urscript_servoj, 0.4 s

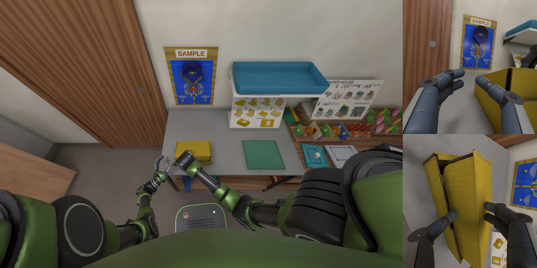R joints -45 0 97 -4 -93 49, 458 41 893, 71 -5 -70, 70 -5 71, 47, tips 0 -32 145, 12 33 147, -12 33 146. L joints 28 -6 53 101 -93 -52, 468 201 887, 94 -26 23, -27 -96 0, 20, tips 0 19 145, 12 -18 146, -12 -18 146. Torso joints 733. Base. Head -6 57. Camera 101 -6 1725, 54 -5 -84, -10 -99 0
servoj([-0.7859, -0.0066, 1.6899, -0.0697, -1.6204, 0.8470]) # right
rq_move(159) # right
set_thumb([0.000, -0.032, 0.145]) # right
set_index([0.012, 0.033, 0.147]) # right
set_middle([-0.012, 0.033, 0.146]) # right
servoj([0.4941, -0.1017, 0.9213, 1.7617, -1.6218, -0.9037]) # left
rq_move(215) # left
set_thumb([0.000, 0.019, 0.145]) # left
set_index([0.012, -0.018, 0.146]) # left
set_middle([-0.012, -0.018, 0.146]) # left
set_torso([0.733])
set_base([0.000, 0.000, 0.0000])
set_head([-0.1004, 1.0001])

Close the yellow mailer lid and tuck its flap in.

servoj([-0.7066, 0.0742, 1.6447, 0.1055, -1.8244, 0.7944]) # right
rq_move(147) # right
set_thumb([0.000, -0.036, 0.145]) # right
set_index([0.012, 0.036, 0.147]) # right
set_middle([-0.012, 0.036, 0.147]) # right
set_head([-0.0978, 0.9999])
